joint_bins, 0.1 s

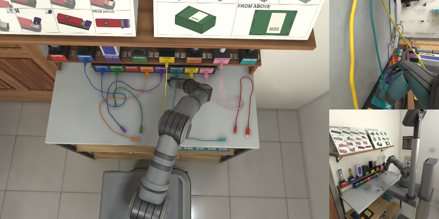R joints 16 63 -12 79 -92 -59 -10, 609 -91 32, 70 0 -71, 0 100 0, 6, tips 15 25 91, 16 50 92, 5 38 53. Torso joints 578. Base. Camera 117 -52 1145, 29 1 -96, 2 -100 0

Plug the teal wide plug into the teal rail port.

127 131 127 123 126 128 128 0 128 128 128 128 128 128 128 128 128 128 128 128 128
